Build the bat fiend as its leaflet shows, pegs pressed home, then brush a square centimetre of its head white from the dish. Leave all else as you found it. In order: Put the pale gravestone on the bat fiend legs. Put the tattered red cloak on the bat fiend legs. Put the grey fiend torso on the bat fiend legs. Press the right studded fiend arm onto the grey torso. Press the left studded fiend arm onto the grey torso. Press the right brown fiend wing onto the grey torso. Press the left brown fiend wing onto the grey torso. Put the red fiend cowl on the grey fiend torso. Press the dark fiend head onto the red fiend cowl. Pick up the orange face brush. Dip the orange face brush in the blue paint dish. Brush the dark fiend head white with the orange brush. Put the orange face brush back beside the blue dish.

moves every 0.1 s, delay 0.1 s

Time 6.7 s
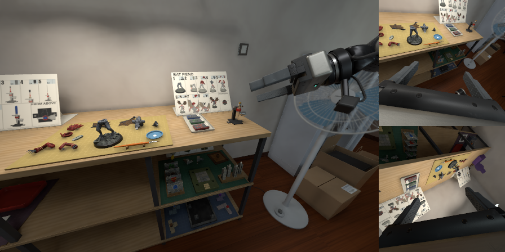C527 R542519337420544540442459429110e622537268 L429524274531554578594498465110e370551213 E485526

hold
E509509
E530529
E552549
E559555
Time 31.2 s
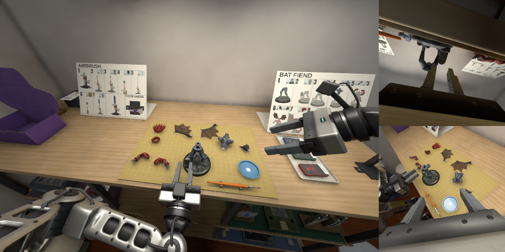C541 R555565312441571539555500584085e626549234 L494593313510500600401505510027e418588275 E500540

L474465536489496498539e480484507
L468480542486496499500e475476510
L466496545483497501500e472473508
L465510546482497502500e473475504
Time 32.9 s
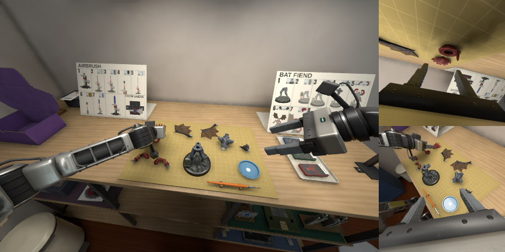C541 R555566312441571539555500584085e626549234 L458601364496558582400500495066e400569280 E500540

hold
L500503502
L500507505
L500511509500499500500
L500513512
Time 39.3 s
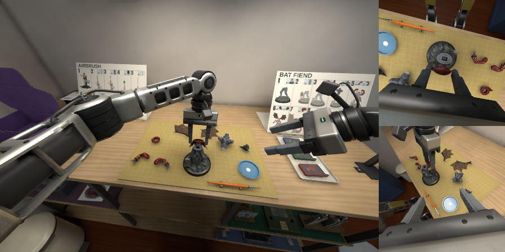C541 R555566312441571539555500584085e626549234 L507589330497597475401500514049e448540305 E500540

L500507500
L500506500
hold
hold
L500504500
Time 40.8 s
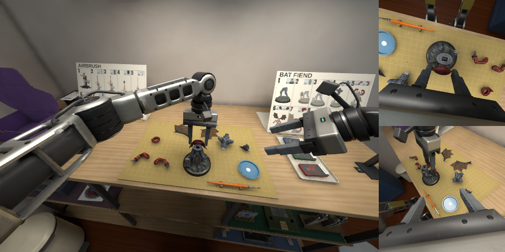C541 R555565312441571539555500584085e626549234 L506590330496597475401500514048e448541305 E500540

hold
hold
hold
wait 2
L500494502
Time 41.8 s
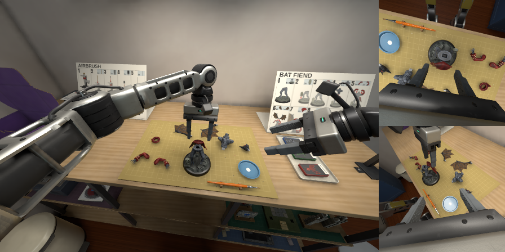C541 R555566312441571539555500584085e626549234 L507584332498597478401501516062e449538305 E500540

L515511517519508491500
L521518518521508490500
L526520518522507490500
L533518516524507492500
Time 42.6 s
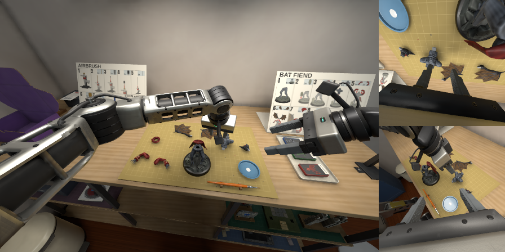C541 R555565312441571539555500584085e626549234 L531593345519591537407504537044e449542305 E500540

L520499503511500499500e515497498
L510499502
L504499501502500500500
L501499500501500500500
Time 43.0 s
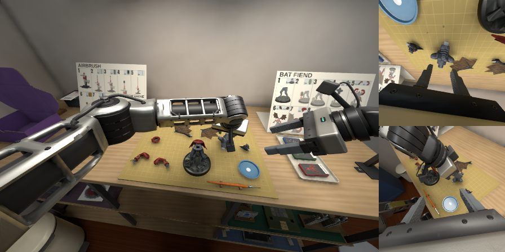C541 R555565312441571539555500584085e626549234 L538592347520585549407500538044e457541304 E500540

hold
hold
hold
L501506503
L503512506
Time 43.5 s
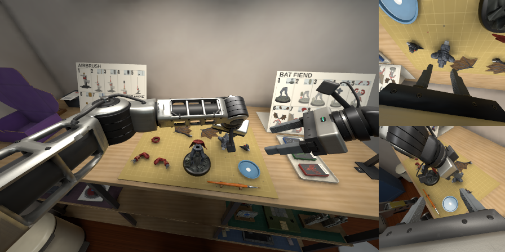C541 R555565312441571539555500584085e626549234 L538592347520585550407500538044e457541304 E500540

L504516509
L504517510
L503515509
L503511507
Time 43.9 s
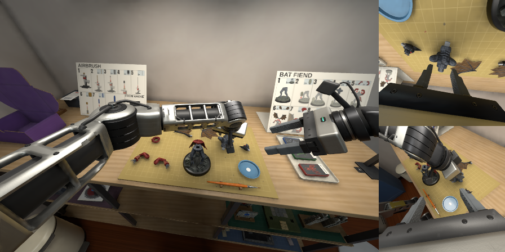C541 R555565312441571539555500584085e626549234 L540598350520585549407500538044e460545303 E500540

L502507504
L501503502
hold
L500500500
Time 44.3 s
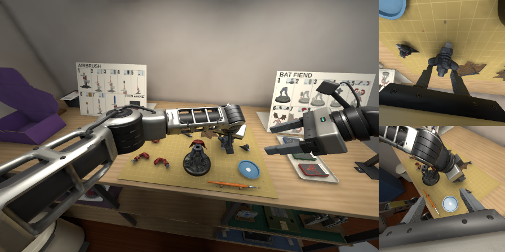C541 R555565312441571539555500584085e626549234 L541601352520585549407500538044e462546302 E500540

L500500500500500500460
L500500500500500500460
L500500500500500500464
hold
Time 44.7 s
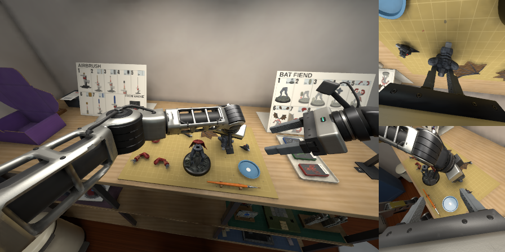C541 R555565312441571539555500584085e626549234 L541601352520585549407500538026e462546302 E500540

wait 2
L500493500
L500484500501501499500
L501476499504505495500
L502472497508510491500e472491507
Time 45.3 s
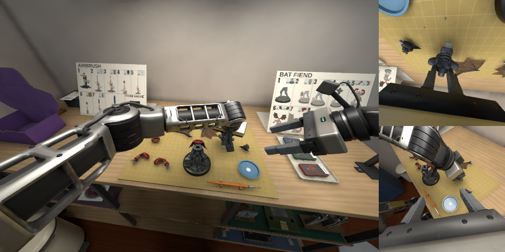C541 R555565312441571539555500584085e626549234 L541597352522584550408501539026e461545302 E500540

L501469495511513487500e462493507
L500467491513514483500e454500504
L497465486514514481500e453504501
L494462482514514481500e453508497
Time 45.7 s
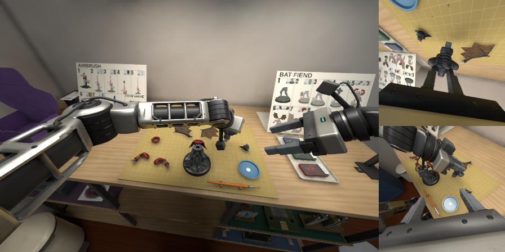C541 R555565312441571539555500584085e626549234 L541583349549566557418511557026e446543305 E500540

L491460479514511480500e454517492
L486460476515508479500e457525487
L478463472515501479500e459535481
L469468470515494481500e467541476
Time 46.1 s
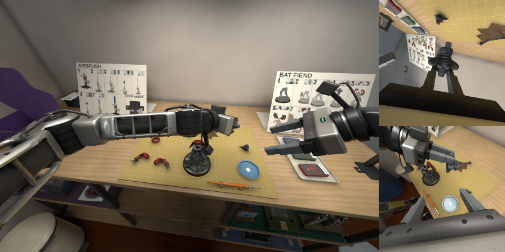C541 R555566312441571539555500584085e626549234 L535566339572535559432519571026e426550302 E500540

L464480473513485487500e481542476
L463493478511478493500e495539479
L465504484508474499500e509533485
L468511489506473504500e518527490
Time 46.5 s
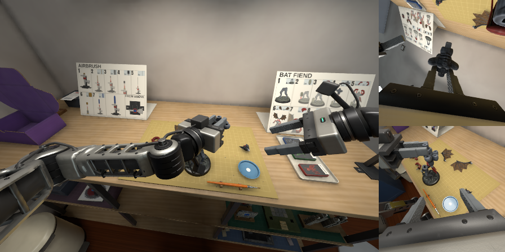C541 R555566312441571539555500584085e626549234 L520559328560511579420519557026e417566292 E500540

L472516492505473507500e524523494
L475517493504474509500
L481515495503478509500
L488512496502484508500
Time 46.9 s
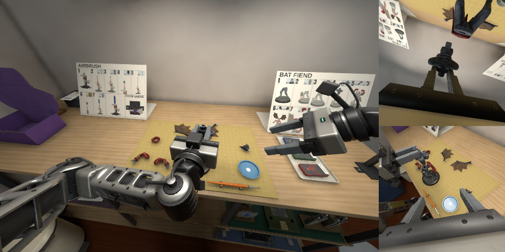C541 R555566312441571539555500584085e626549234 L508565325526509596403507525026e425576289 E500540

L494508498501491505500
L497504500500496502500
L499502501500498501500
hold
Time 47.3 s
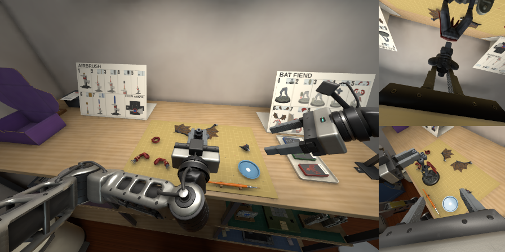C541 R555566312441571539555500584085e626549234 L506568324513509599401500513026e430579288 E500540

hold
hold
L500503500
L500506500500499501500
L500507500
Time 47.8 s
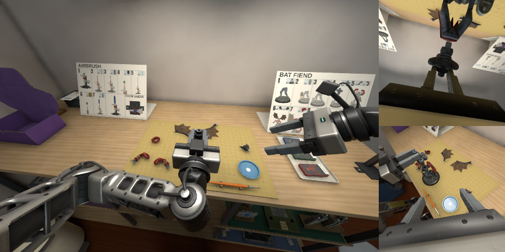C541 R555566312441571539555500584085e626549234 L506568324513509599401500513026e431579288 E500540

L500506500
L500504500
hold
L500501500
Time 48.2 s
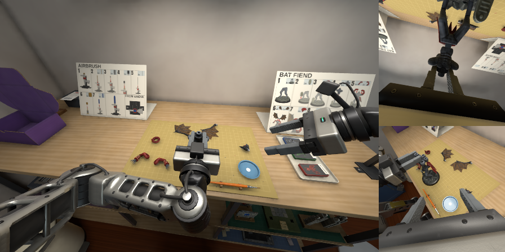C541 R555566312441571539555500584085e626549234 L506571324512509599401499512026e431580287 E500540

hold
hold
hold
L500503500
L500506500
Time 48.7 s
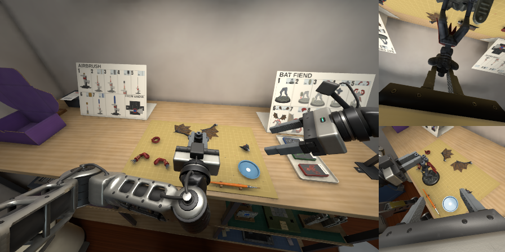C541 R555566312441571539555500584085e626549234 L506571324512509599401499512026e431580287 E500540

L500507500e498499500
L500506500
L500506500
hold
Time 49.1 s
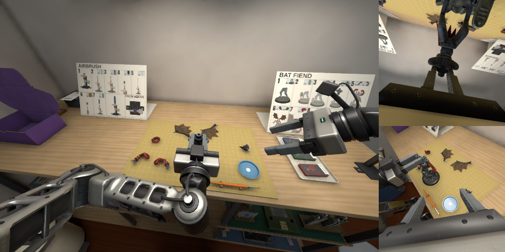C541 R555566312441571539555500584085e626549234 L506573324512508599401499512026e430580287 E500540

L500504500
L500502500
L500500500
L500499500
L500498500
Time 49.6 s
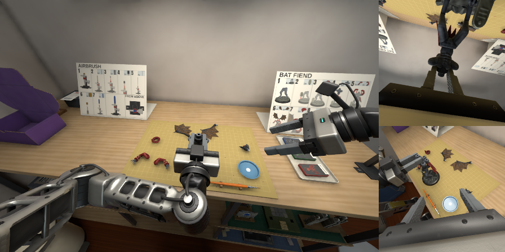C541 R555566312441571539555500584085e626549234 L506573324512508599401500512026e430580287 E500540

hold
hold
hold
hold
hold
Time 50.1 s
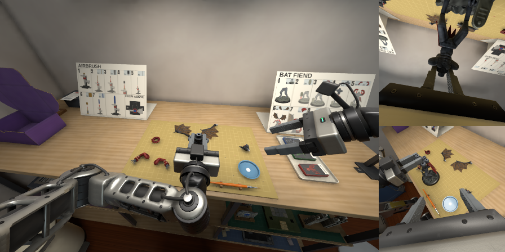C541 R555566312441571539555500584085e626549234 L506573324512510599401499512026e430580287 E500540

L500499500501500500510
hold
hold
hold
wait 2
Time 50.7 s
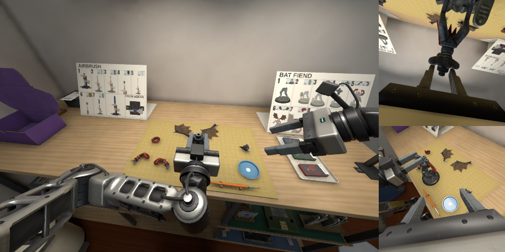C541 R555566312441571539555500584085e626549234 L506572324512509599401499512036e430580287 E500540

hold
L498500491e501508494
L497499482e502516486
L495500476498501502500e501521480
L491502475497501506500e498522476
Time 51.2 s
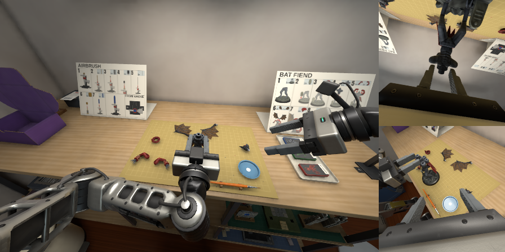C541 R555566312441571539555500584085e626549234 L505572320512509599401499512036e431583284 E500540

L487510485493503515500e490519474
L484517498489506522500e482510481
L481521506487507524500e477497495
L480521509486508524500
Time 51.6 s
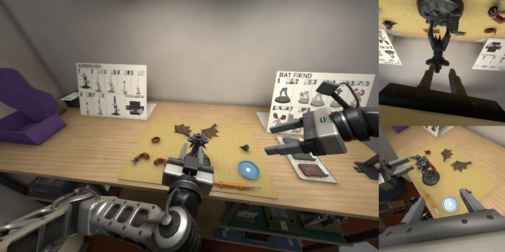C541 R555566312441571539555500584085e626549234 L500576314514522597404481518036e426591275 E500540

L479519511486508524500
L479518512485509523500
L478517512484510522500
L478515512483510521500
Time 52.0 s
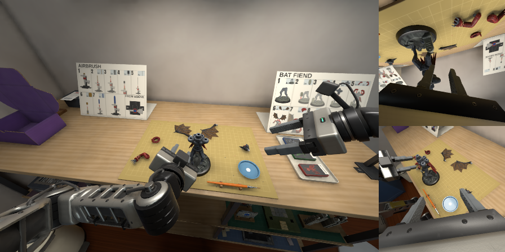C541 R555566312441571539555500584085e626549234 L491585319513546588419454537036e416585277 E500540

L477514512482511520500
L477513512481512519500
L477511511480512518500
L477510511480512517500
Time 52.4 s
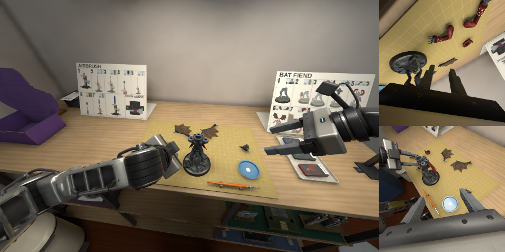C541 R555566312441571539555500584085e626549234 L481591324509571570443446562036e408576281 E500540

L476509510479513515500
L477508509478514514500
L477506508477514512500
L478505508477514510500e498479511
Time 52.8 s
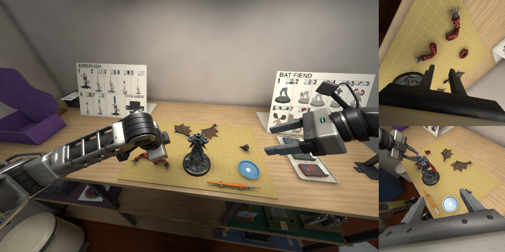C541 R555566312441571539555500584085e626549234 L471595329501590544470459586036e405567285 E500540

L478504507476514508500e497472513
L479503506475514507500e499467515
L480502504475514505500e503471514
L482502503475513503500e507474513
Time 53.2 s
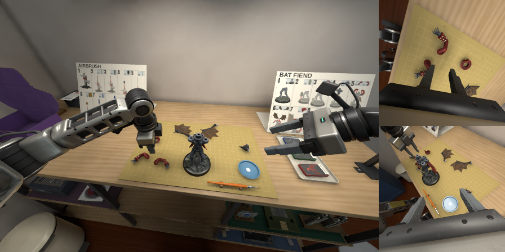C541 R555566312441571539555500584085e626549234 L461597332494599510493490599036e404556290 E500540

L487504500478510501500e510480512
L491504499483508501500e510487509
L495504499491505500500e505491505
L498502500497502500500e502493503
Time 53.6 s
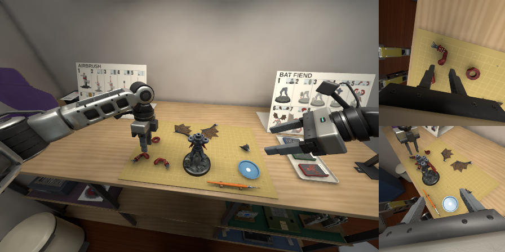C541 R555566312441571539555500584085e626549234 L455598332490597479509522597036e407547295 E500540

L499501500499500500500e500496501
L500500500
hold
hold
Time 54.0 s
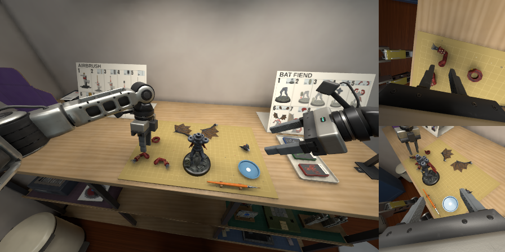C541 R555565312441571539555500584085e626549234 L455598332490596475511526596036e408545296 E500540

L499506498500500501500
L499513496
L498518495
L498519495
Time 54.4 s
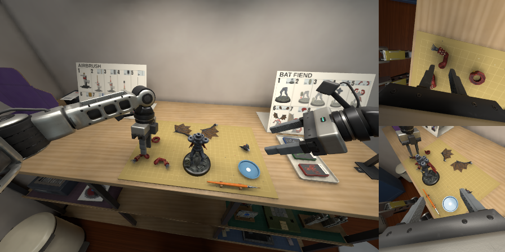C541 R555565312441571539555500584085e626549234 L455602331490596475511526596036e408546296 E500540

L498518496
L499514496
L500508498
L500503499
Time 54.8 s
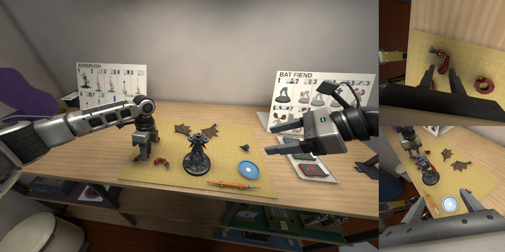C541 R555565312441571539555500584085e626549234 L454609329490596475511526596036e407550294 E500540

hold
L500500500500500500464
hold
hold
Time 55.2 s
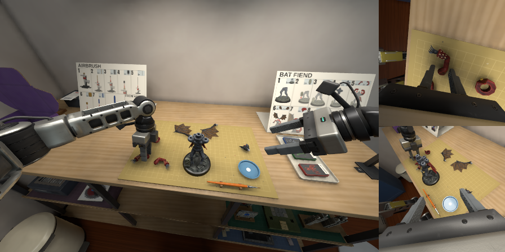C541 R555565312441571539555500584085e626549234 L454609329490596475511526596021e407550294 E500540

L500500500
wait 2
L500493500
L501485500
L506476500502499497500
